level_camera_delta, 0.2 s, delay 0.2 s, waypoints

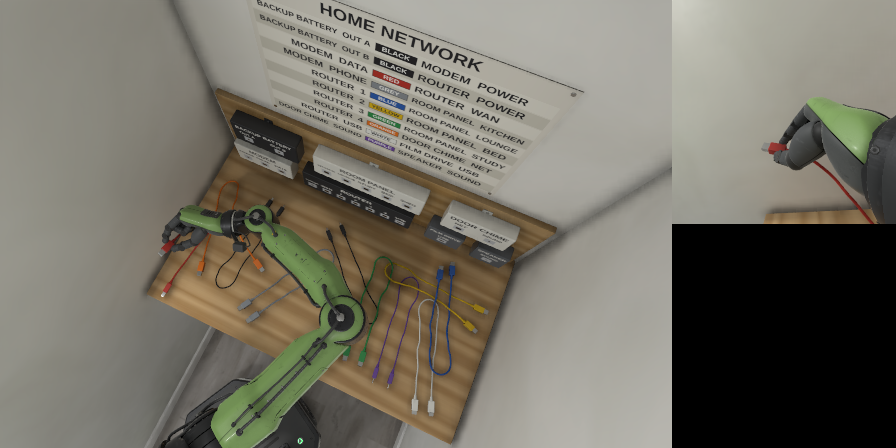R -384 1001 282, -73 51 -45, -67 -43 61, 3, tips 16 34 124, 16 60 125, 6 45 63, -10 43 55. Base. Camera 2063, -1 95 31, 100 1 0

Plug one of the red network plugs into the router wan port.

R500467500500500498497t501514496i502487496m500500500r500500500 B500500500
